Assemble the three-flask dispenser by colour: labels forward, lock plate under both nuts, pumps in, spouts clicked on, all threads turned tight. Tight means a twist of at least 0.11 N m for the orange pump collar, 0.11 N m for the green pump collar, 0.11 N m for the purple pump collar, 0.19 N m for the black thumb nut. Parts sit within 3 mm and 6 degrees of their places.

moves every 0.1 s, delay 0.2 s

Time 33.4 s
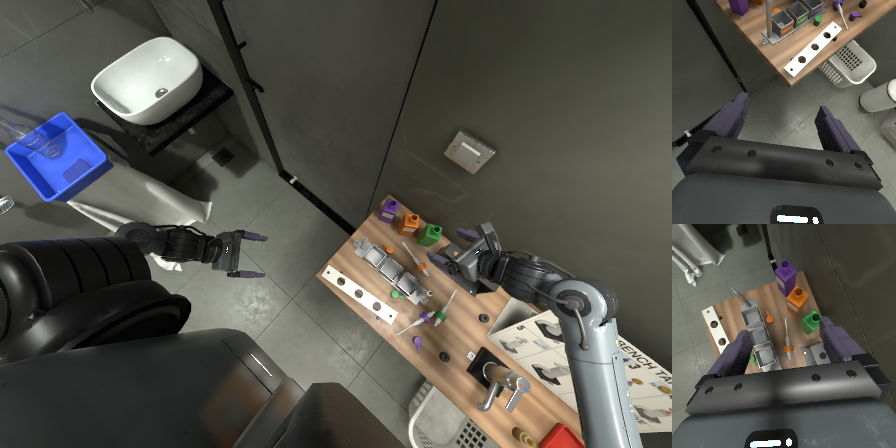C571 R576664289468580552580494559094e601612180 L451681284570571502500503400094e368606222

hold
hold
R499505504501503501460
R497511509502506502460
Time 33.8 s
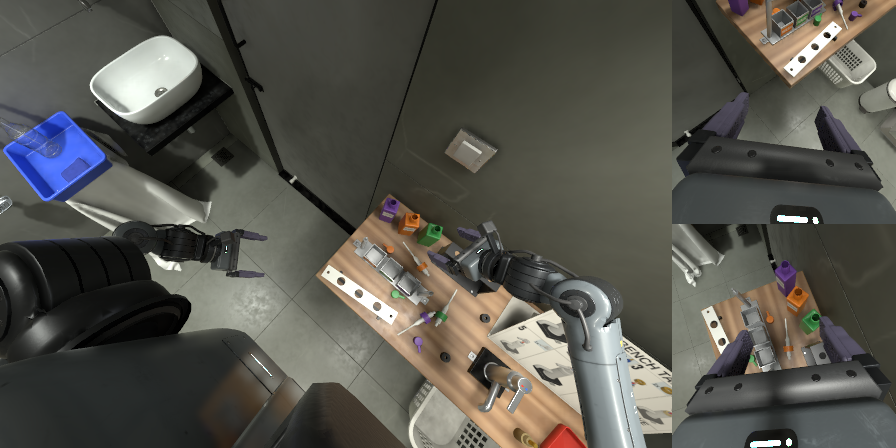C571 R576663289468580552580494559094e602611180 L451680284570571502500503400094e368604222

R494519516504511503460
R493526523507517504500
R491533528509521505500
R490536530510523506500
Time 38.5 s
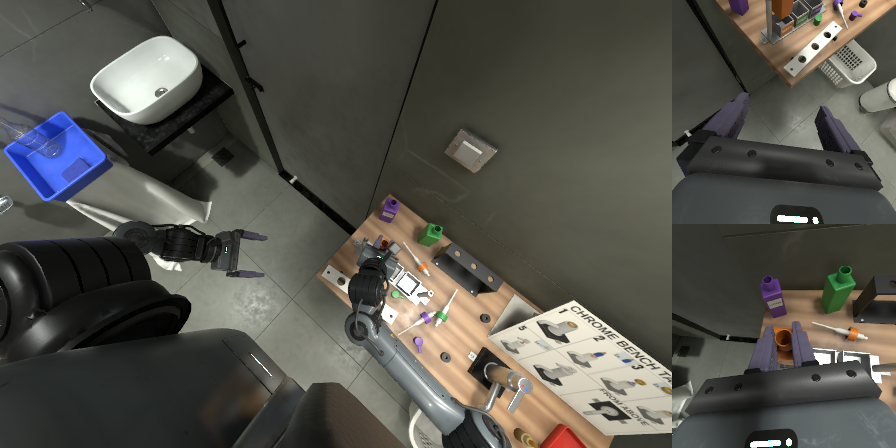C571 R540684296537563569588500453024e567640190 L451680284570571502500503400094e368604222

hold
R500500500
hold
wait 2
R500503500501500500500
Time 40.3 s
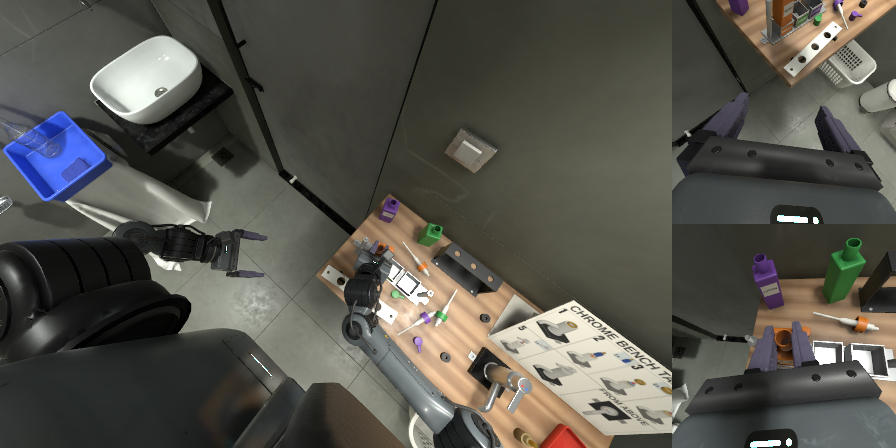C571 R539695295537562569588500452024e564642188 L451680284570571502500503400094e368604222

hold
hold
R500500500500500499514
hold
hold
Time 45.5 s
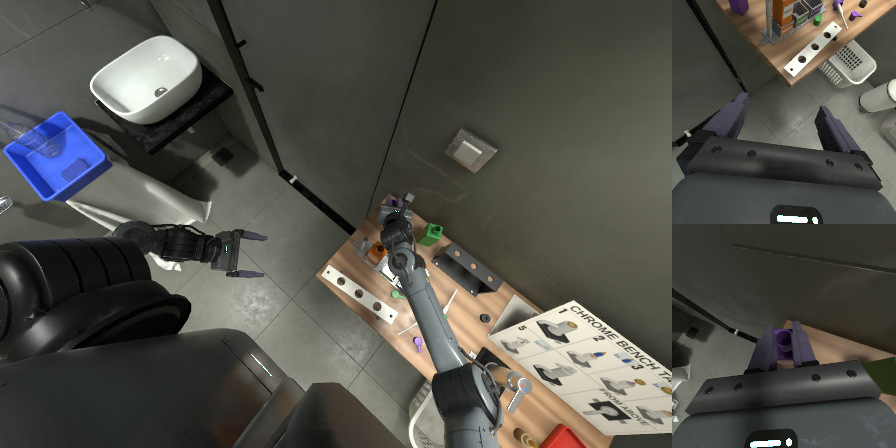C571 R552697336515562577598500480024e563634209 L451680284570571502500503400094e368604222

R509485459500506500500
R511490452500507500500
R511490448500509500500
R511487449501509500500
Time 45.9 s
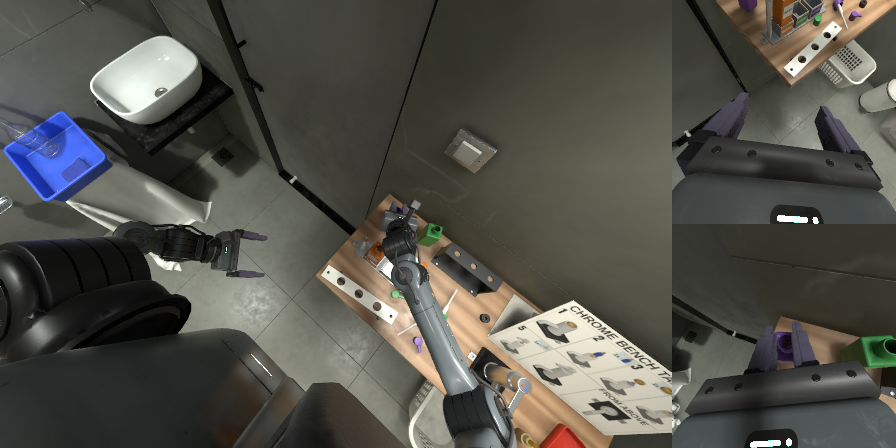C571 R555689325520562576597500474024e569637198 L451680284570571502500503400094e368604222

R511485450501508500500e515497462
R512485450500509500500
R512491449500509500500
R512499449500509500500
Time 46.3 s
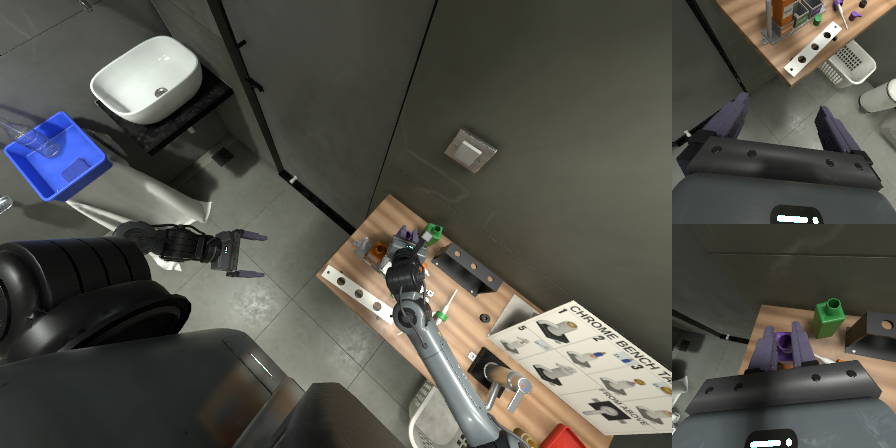C571 R560684302530562573593500462023e576636180 L451680284570571502500503400094e368604222

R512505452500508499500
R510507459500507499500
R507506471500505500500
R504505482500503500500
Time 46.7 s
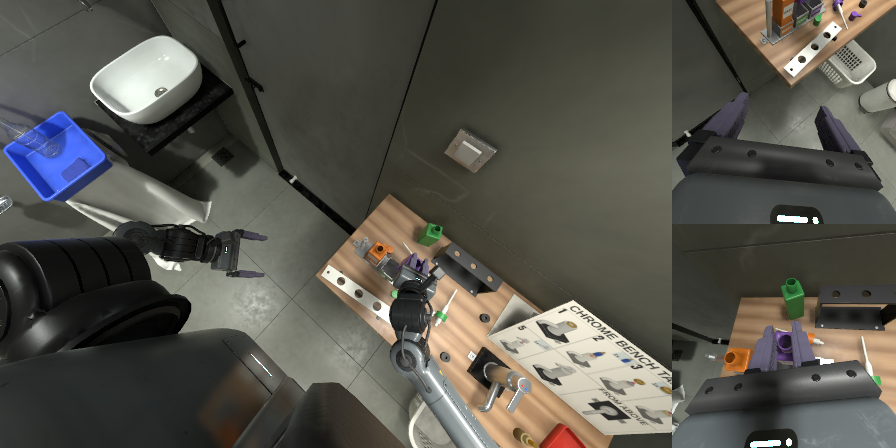C571 R564682280538562569587500451023e582633166 L451680284570571502500503400094e368604222

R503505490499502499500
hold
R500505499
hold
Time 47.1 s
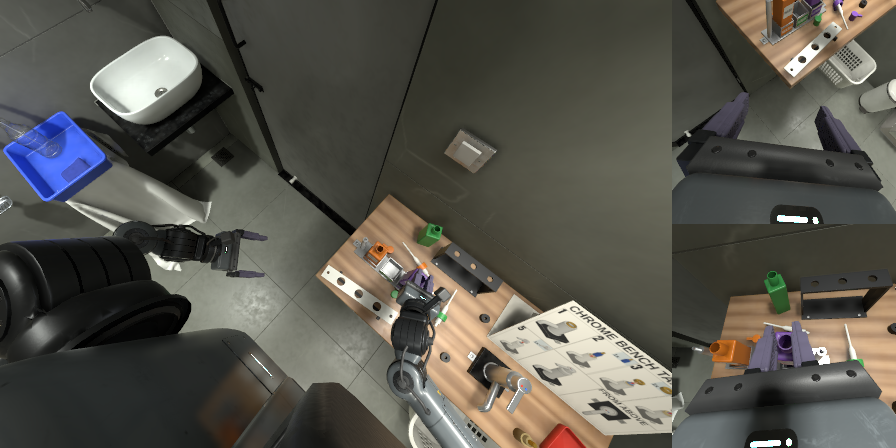C571 R567683271542561567584502446023e582632160 L451680284570571502500503400094e368605222

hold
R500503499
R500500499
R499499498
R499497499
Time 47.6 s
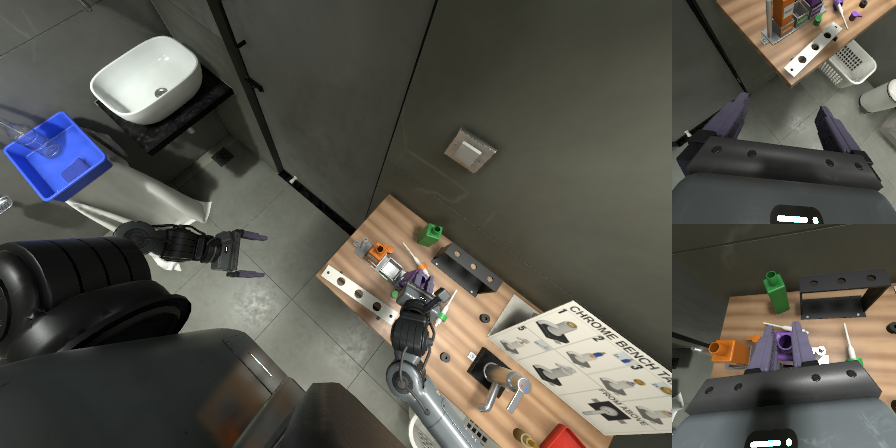C571 R567683271542561567584501446023e582632161 L451680284570571502500503400094e368605222

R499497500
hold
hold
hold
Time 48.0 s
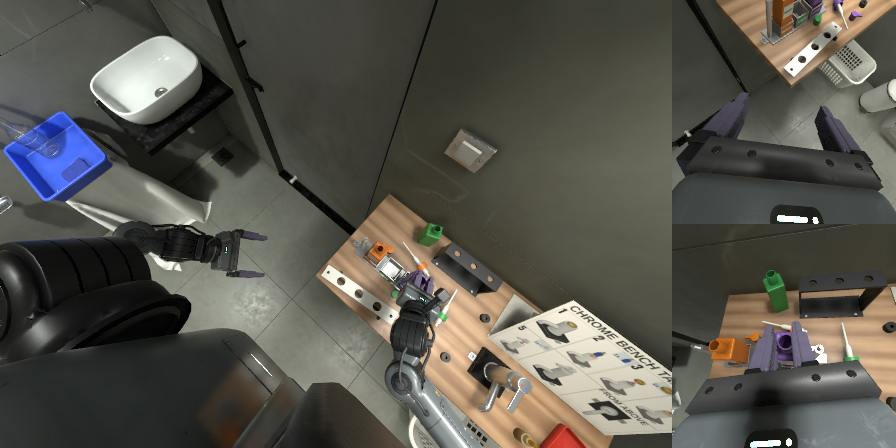C571 R566682270542562566584500446023e582632161 L451680284570571502500503400094e368604222

hold
R500501501500499500500
R501503502499498501500
R502504502498498501500
R502505501499498501500
R500506500
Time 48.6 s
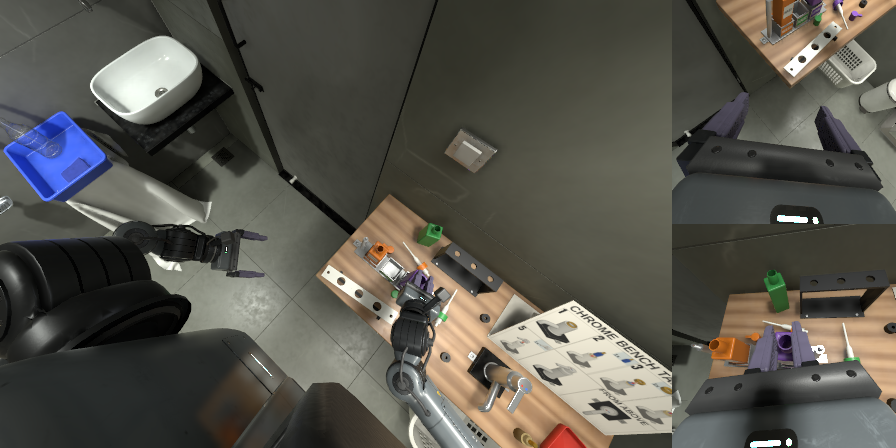C571 R566682270541562567585500447023e583631160 L451680284570571502500503400094e368604222

R500506500
R499506501
R499505500
R499505500500500501500
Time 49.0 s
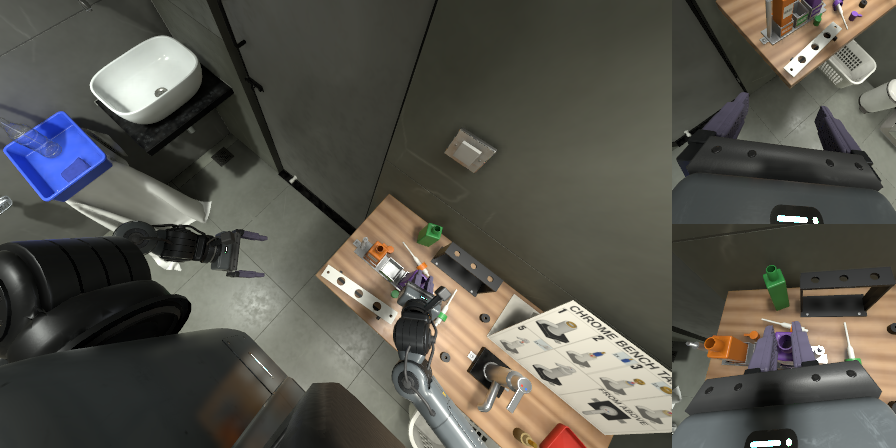C571 R567685271540563567586500449023e583631160 L451680284570571502500503400094e368604222

R500506500
R499506500
R499506500
R499506500
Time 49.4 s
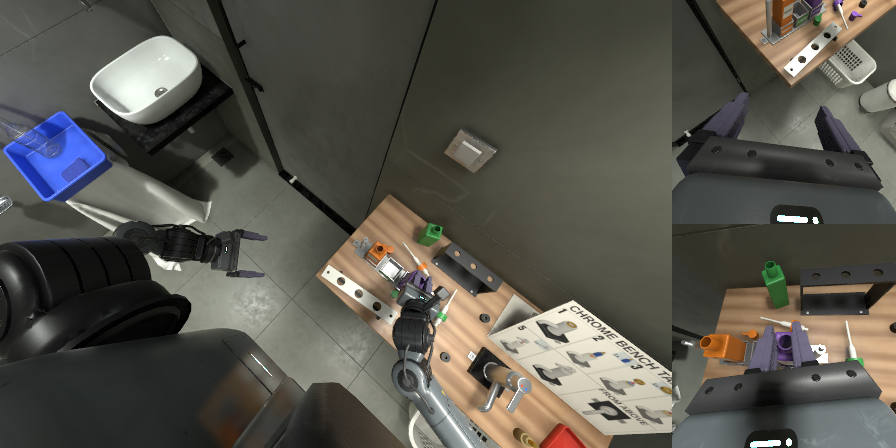C571 R567687271539563566586501449023e583631160 L452680284570571502500503400094e368604222

R499505500
R499505500
R499506500
R499505500
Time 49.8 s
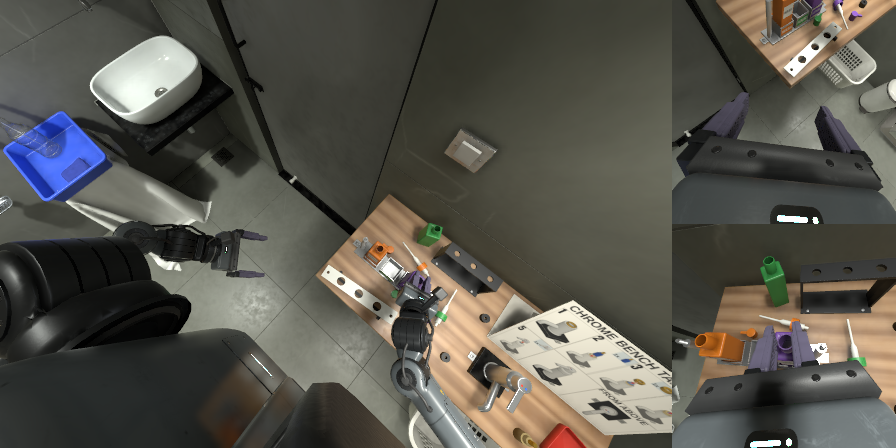C571 R567690271540563567586500449023e582632160 L451680284570571502500503400094e368604222

R499504500
hold
hold
hold
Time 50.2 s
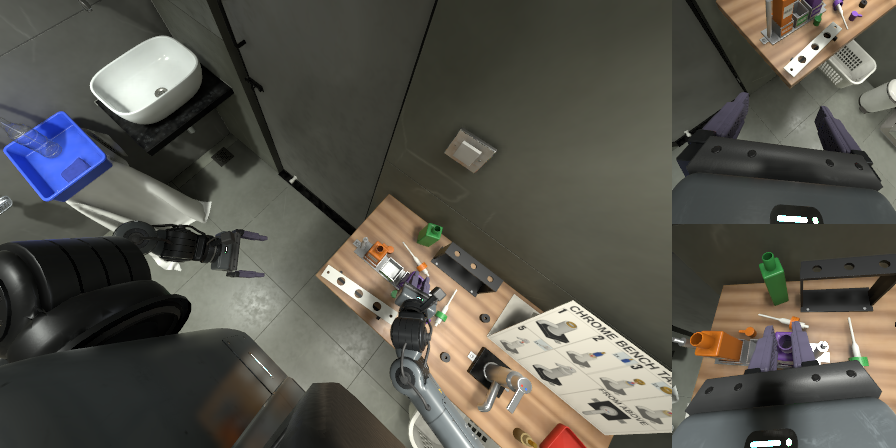C571 R567692271540563566586500449023e582632160 L451680284570571502500503400094e368604222

R499500500500500500514
hold
R500500500
hold
hold
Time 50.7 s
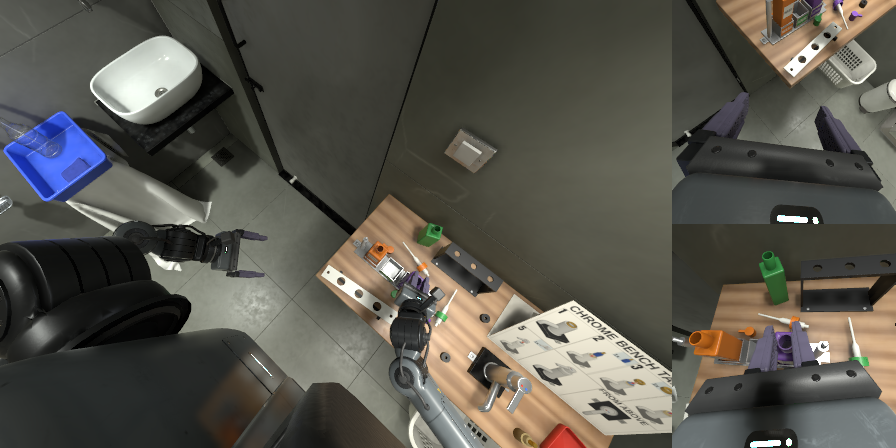C571 R567692271540563566586500449023e581632160 L451680284570571502500503400094e368604222

hold
hold
hold
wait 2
R499495498
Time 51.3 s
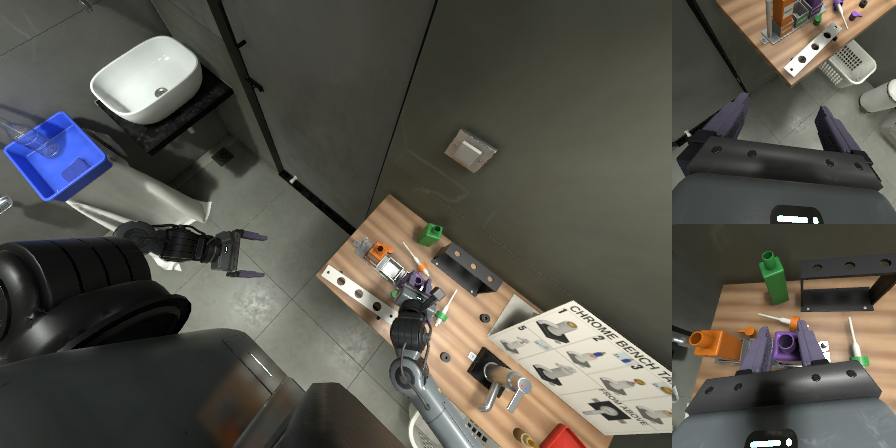C571 R567692271540563566586500449037e582632160 L451680284570571502500503400094e368604222

R498490496500499500506
R500484499499496500500
R505480505498491500500
R511485514497485500500e527474495
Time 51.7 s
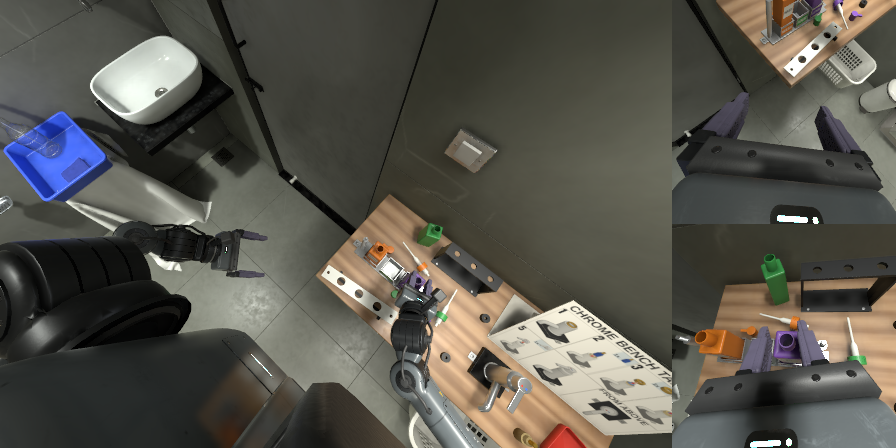C571 R566689270538564567587500450037e582632159 L451680284570571502500503400094e368604222

R515494520496481500500e532469503
R518498523496478500500e530470510
R520499526495475500500
R521500527493473501500
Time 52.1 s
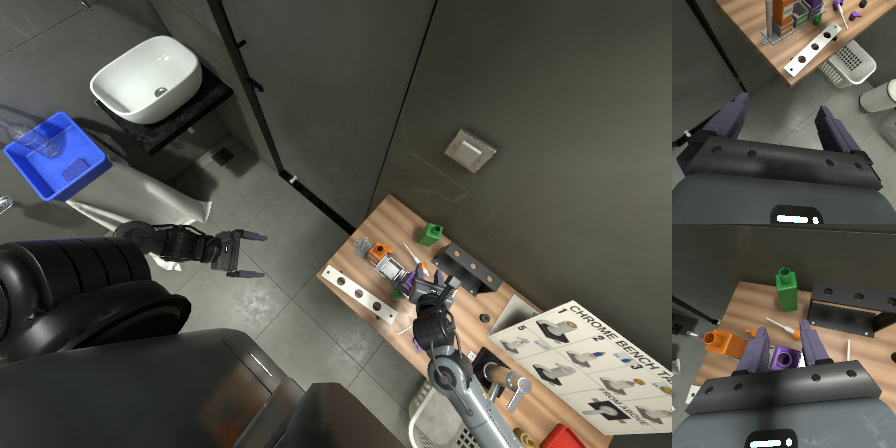C571 R571684277523566571596498471043e592622158 L451680284570571502500503400094e368604222

R522499527493473501500
R523498527494473500500
R522499527494473500500
R521498526494474500500
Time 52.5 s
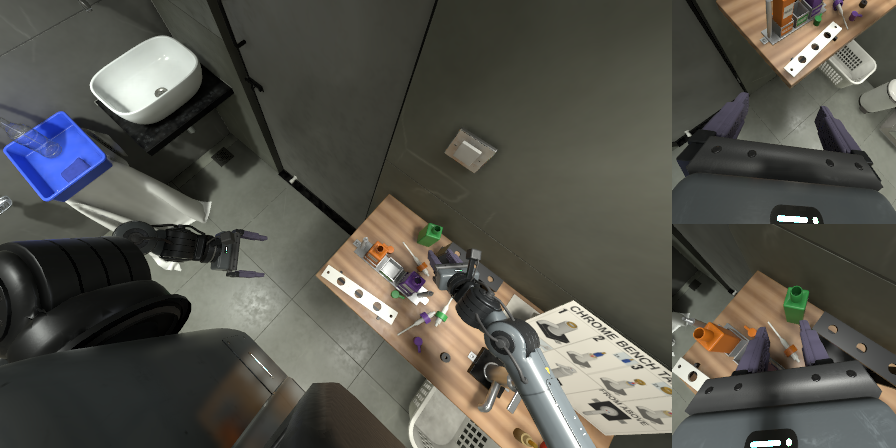C571 R580683288495573569599497511043e601612167 L452680284570571502500503400094e368604222

R519498522494476500500
R515498517496481501500e501481544
R510498512497488500500
R506500506498494500500
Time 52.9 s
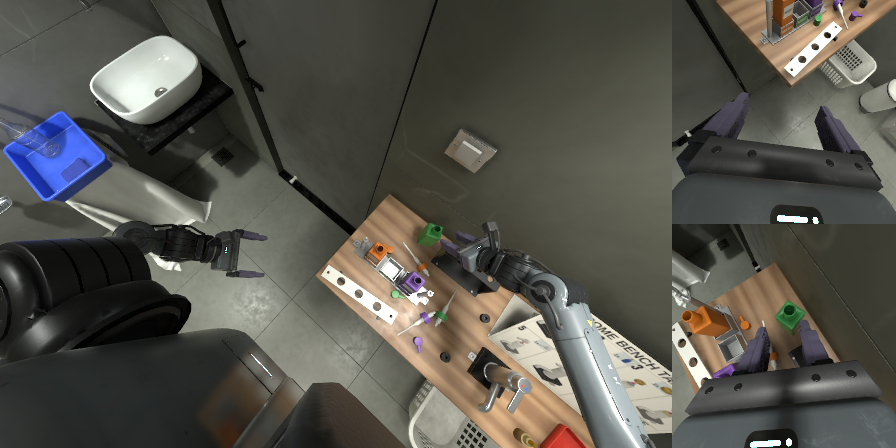C571 R589683299471578556588499547043e604605187 L451680284570571502500503400094e368604222

R502501502499497500500
hold
hold
hold
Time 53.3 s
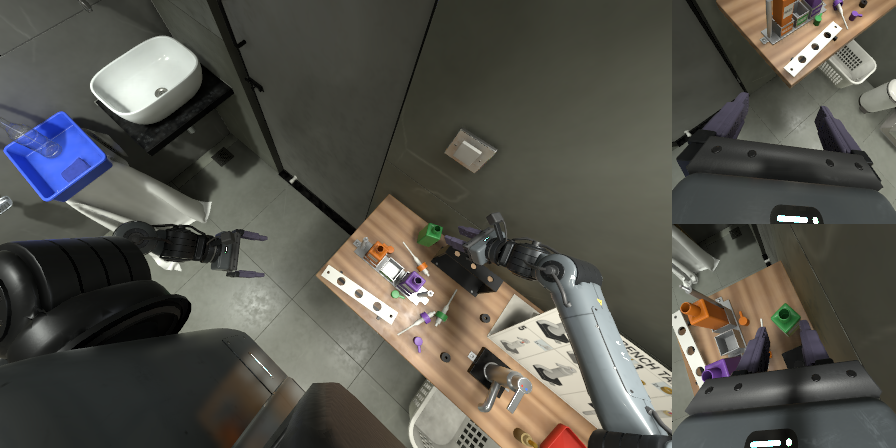C571 R592683301466579551583500555043e604601196 L451680284570571502500503400094e368604222

hold
R498505503
R495510507
R491516511500499500500
R491521514
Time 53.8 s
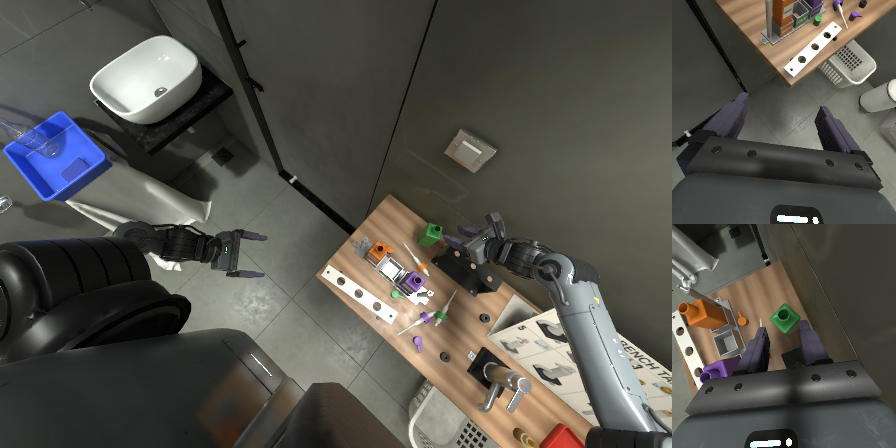C571 R591684302466579551584500555043e603601197 L452680284570571502500503400094e368604222

R490523515501499500500
R490522514
R493517511
R495512508
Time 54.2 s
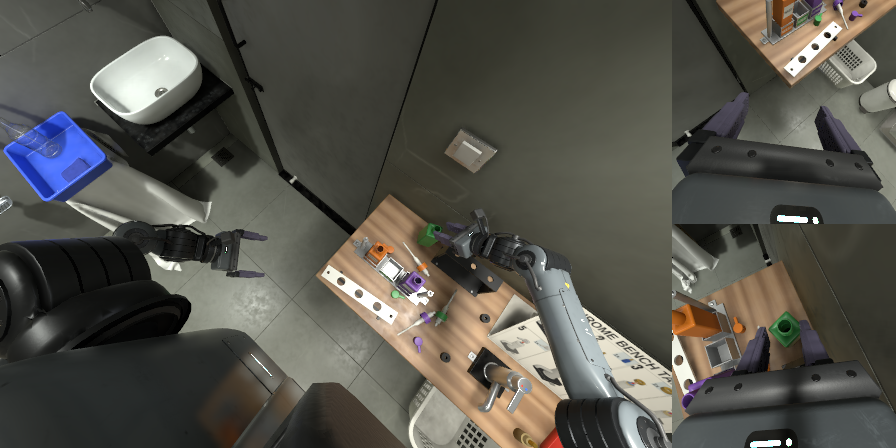C571 R587693308465578551583500556043e598605205 L451680284570571502500503400094e368604222

R497508505
R498506504
hold
R500501501
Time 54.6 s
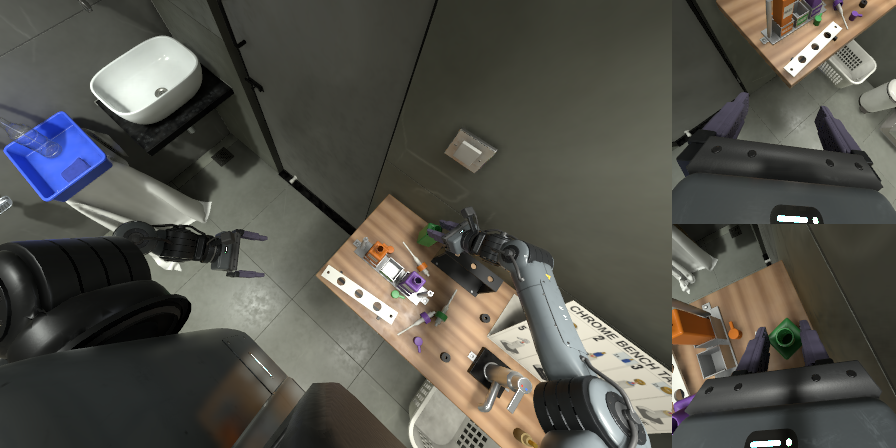C571 R585698311465578551583500556043e593608211 L451680284570571502500503400094e368604222

hold
R500500500500500500473
hold
hold
hold
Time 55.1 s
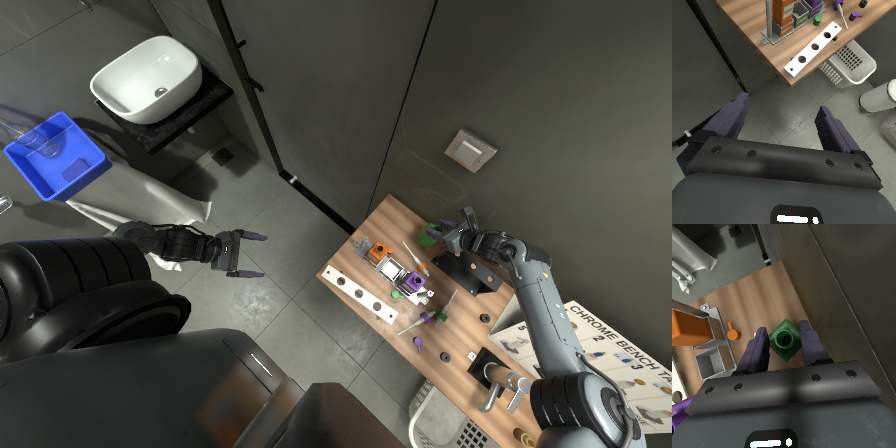C571 R584699312465578551583500556043e592608212 L451680284570571502500503400094e368604222

hold
hold
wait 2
R499496495499501500500
R499492489
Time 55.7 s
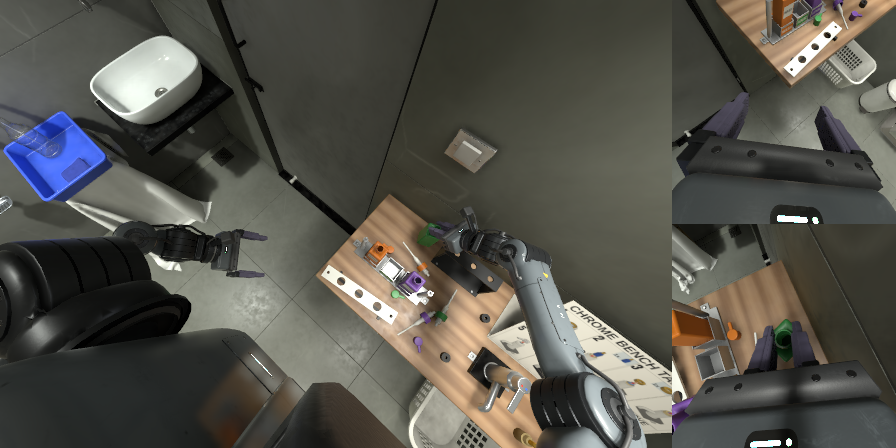C571 R585699312465578551583500556024e592608212 L451680284570571502500503400094e368604222

R498487481500502500500
R495483475500504500500
R490481476500514500500
R484479481500524500500
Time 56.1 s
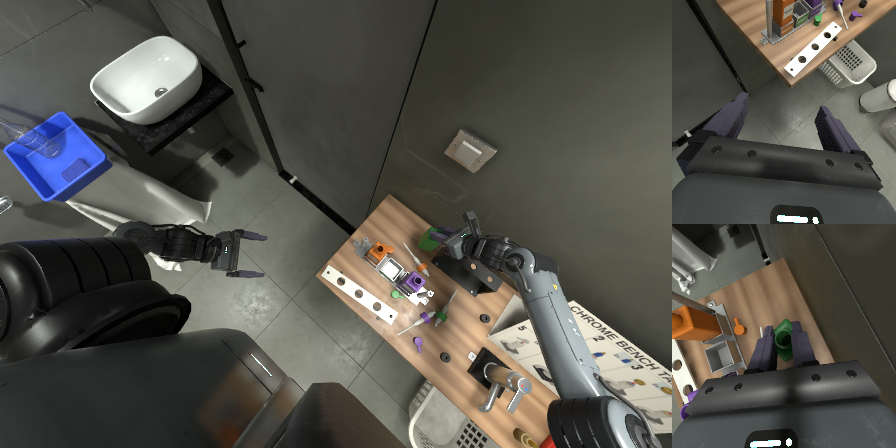C571 R584694306467579552584500554024e597607205 L451680284570571502500503400094e368604222

R479478485501529500500
R477477488501531500500
R477476489501532501500
R478475489500532501500
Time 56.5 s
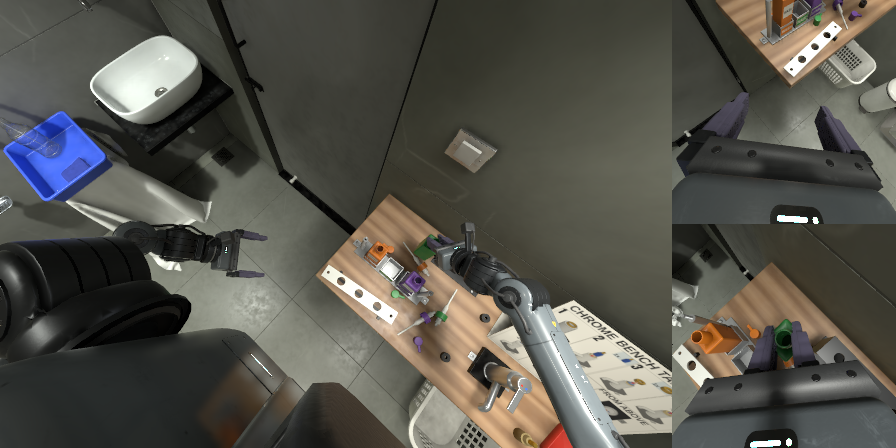C571 R577685297488579560598500520024e601610186 L451680284570571502500503400094e368604222

R480474489499531500500
R481474489500531500500
R483477490500528500500
R484480491499524499500e454544518
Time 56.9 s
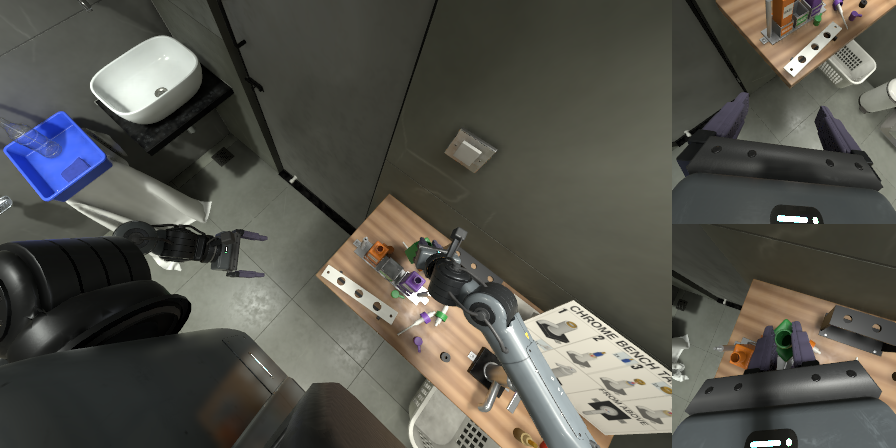C571 R567674292516579559596501472024e598615183 L451680284570571502500503400094e368604222

R485485492499524499500e428559515
R483497489500527500500e421553509
R482511486499531500500
R486524487499532499500
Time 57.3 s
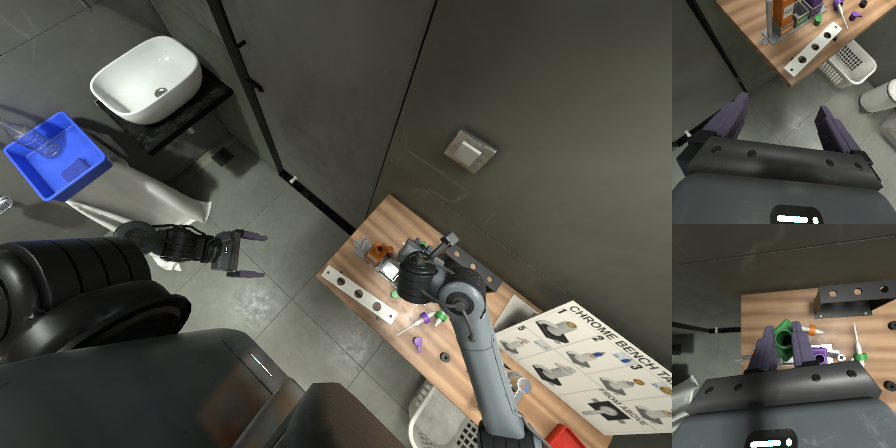C571 R561666288538579549578501438024e579633189 L451680284570571502500503400094e368605222

R491532491499531499500
R495533493499528500500
R494529494500524500500
R496520496500517500500
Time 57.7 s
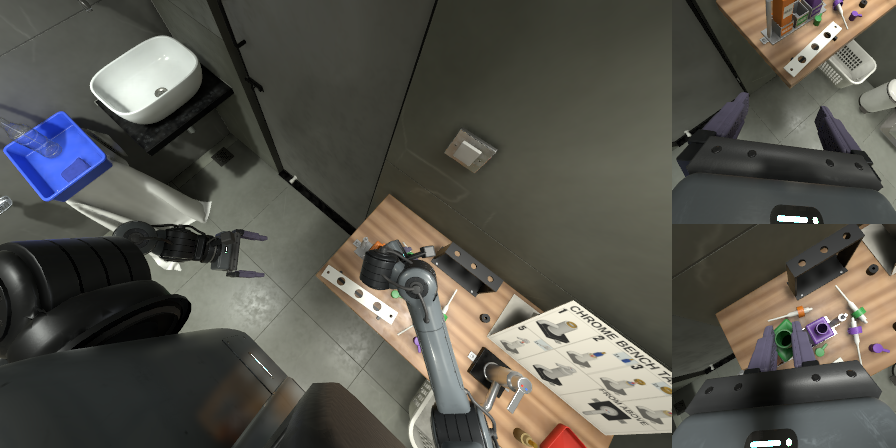C571 R556677283556579525541500409024e562641193 L452680284570571502500503400094e368604222

R498511498500509500500
R498505499500504501500
R499502499
hold
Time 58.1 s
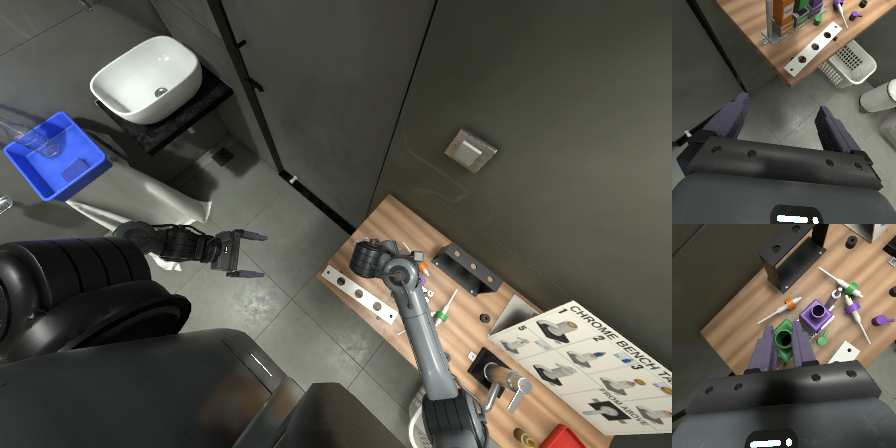C571 R554684281561579513520500402024e558641198 L451680284570571502500503400094e368604222

hold
hold
R500504500500499499500
R500508500
R501510500500499500500
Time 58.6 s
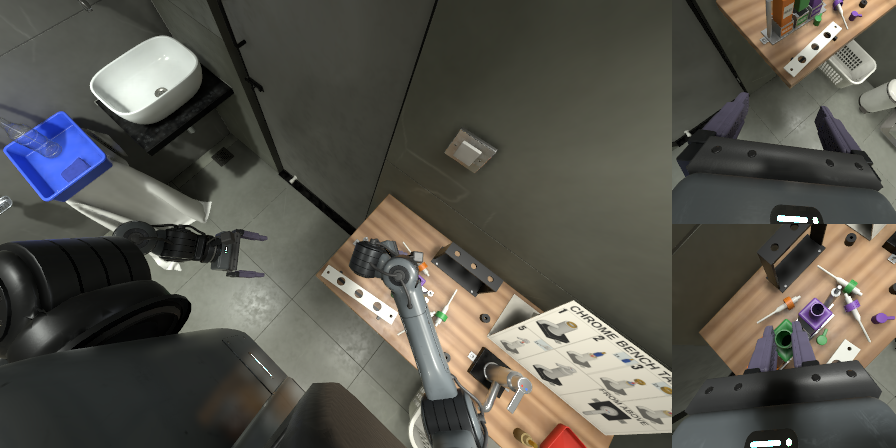C571 R554684281560579512520500402024e558641198 L451680284570571502500503400094e368604222

R500512501
R500513501
R500513500
R500513500
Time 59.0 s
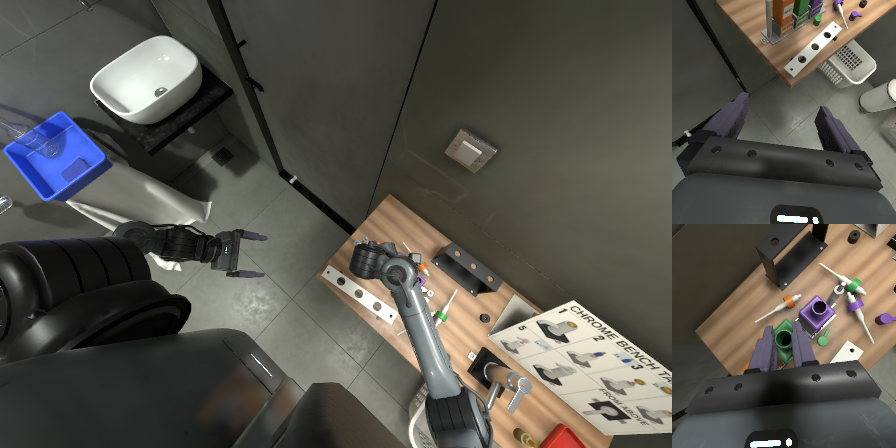C571 R554689281560579513521500402024e560640199 L451680284570571502500503400094e368604222

R500512500
R500509500
R500506500
R500505500
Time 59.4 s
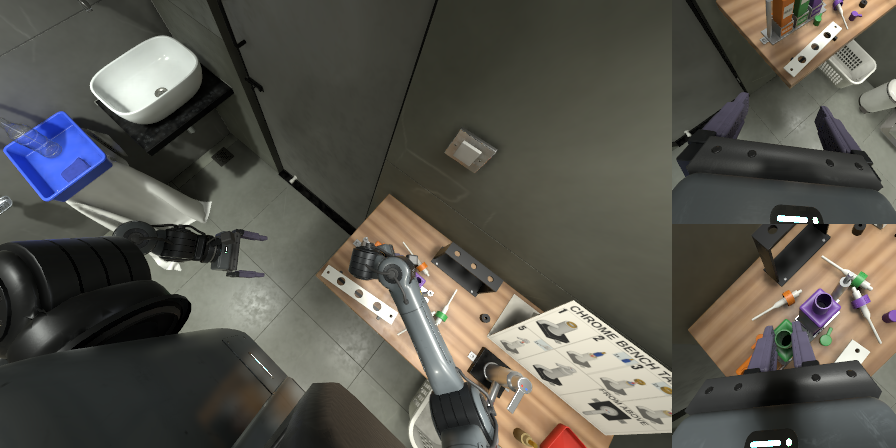C571 R554695281560579513521500402024e562639201 L451680284570571502500503400094e368604222

R500504500
hold
hold
R500500499500500500513
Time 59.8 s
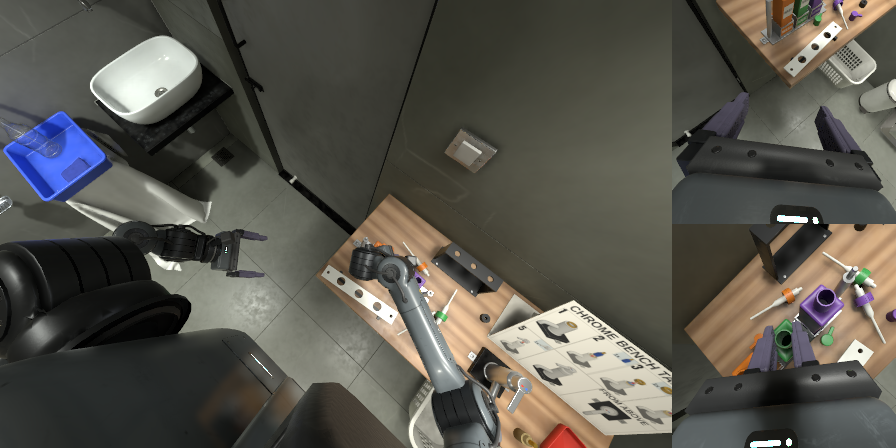C571 R554697281560579513521500402024e563638202 L451680284570571502500503400094e368604222

hold
hold
hold
hold
hold
